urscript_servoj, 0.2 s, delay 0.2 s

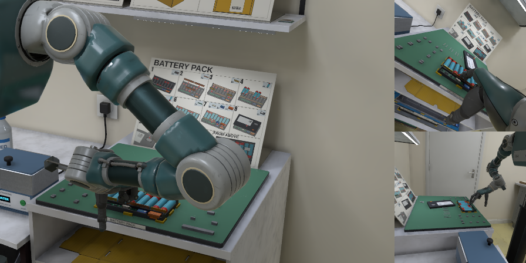R joints -15 59 -64 138 -43 -71 89, 244 -135 43, 21 0 -98, 98 0 21, 96, tips 15 -12 123, 24 105 124, 6 106 125, -10 40 66, -21 39 60. Torso joints 835. Base. Camera -780 -726 677, 88 34 -34, 37 -93 4
servoj([-0.2575, 1.0244, -1.1169, 2.4036, -0.7427, -1.2393, 1.5565])
rq_move(0)
set_thumb([0.015, -0.012, 0.123])
set_index([0.024, 0.105, 0.124])
set_middle([0.006, 0.106, 0.125])
set_ring([-0.010, 0.040, 0.066])
set_little([-0.021, 0.039, 0.060])
set_torso([0.835])
set_base([0.000, 0.000, 0.0000])

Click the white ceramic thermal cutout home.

servoj([-0.2589, 0.9814, -1.1238, 2.3480, -0.7651, -1.2205, 1.5627])
set_index([0.023, 0.105, 0.125])
set_middle([0.006, 0.106, 0.126])
set_ring([-0.010, 0.040, 0.065])
set_base([0.000, 0.000, 0.0001])
